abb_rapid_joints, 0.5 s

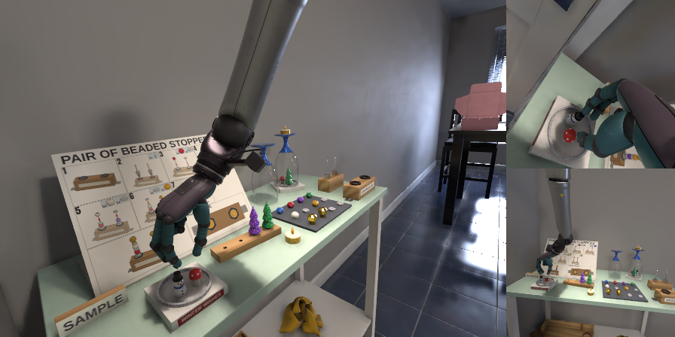R joints 16 65 9 85 54 41 -137, 570 43 88, 7 4 -100, 19 98 5, 25, tips 15 27 125, 24 67 126, 6 67 125, -10 40 66, -22 40 59. Torso joints 888. Camera 230 244 321, 63 -74 -23, -77 -63 -7
MoveAbsJ [15.6,65.1,8.8,85.1,53.9,41.1,-137.4], vmax, fine, tool0;
g_MoveTo 24.6;
Set_thumb [14.8,27.0,124.6];
Set_index [24.0,66.7,125.7];
Set_middle [6.5,66.6,125.4];
Set_ring [-9.7,40.0,65.7];
Set_little [-21.6,39.8,58.9];
Set_torso [888.3];

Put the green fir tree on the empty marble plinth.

MoveAbsJ [25.4,61.7,7.2,89.2,63.4,36.6,-134.8], vmax, fine, tool0;
g_MoveTo 24.8;
Set_thumb [14.8,27.1,124.6];
Set_index [23.2,67.0,125.9];
Set_middle [6.5,67.0,125.5];
Set_ring [-9.8,40.4,65.9];
Set_little [-20.8,39.0,59.6];
